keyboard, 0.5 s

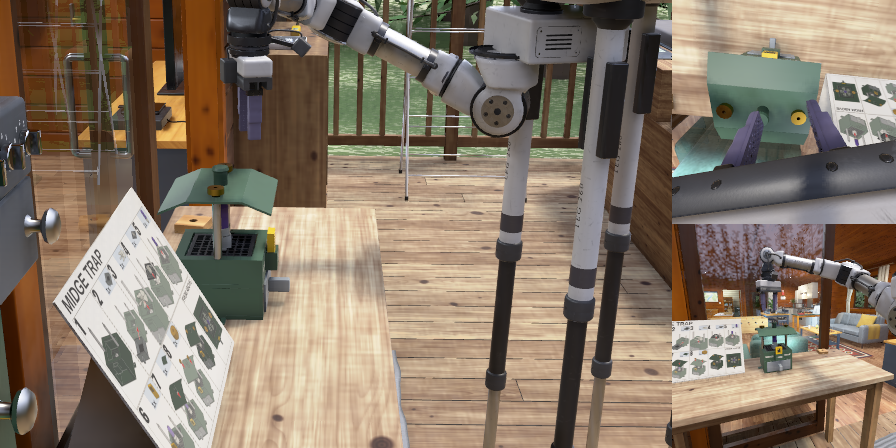R -136 377 1509, -1 100 0, 32 0 -95, 50. Base. Camera 1504, 0 34 94, 100 -1 0

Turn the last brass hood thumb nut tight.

> d5 r3 w3
